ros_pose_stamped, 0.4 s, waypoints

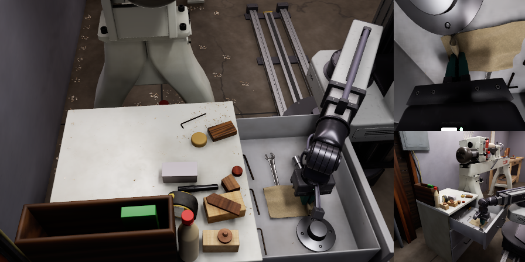R 284 403 488, -1 1 -100, 100 0 -1, 3. Base. Camera 621 879 1383, -5 -63 -77, -100 7 0
pose: {position: {x: 0.2841, y: 0.4033, z: 0.4876}, orientation: {x: -0.706, y: -0.708, z: 0.000, w: 0.005}}
gripper: {position: 0.0035}
base: {forward: 0.0000, left: 0.0000, turn_left: 0.000}

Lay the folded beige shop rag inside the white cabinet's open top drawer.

pose: {position: {x: 0.2841, y: 0.4033, z: 0.4840}, orientation: {x: -0.706, y: -0.708, z: 0.000, w: 0.006}}
gripper: {position: 0.0000}
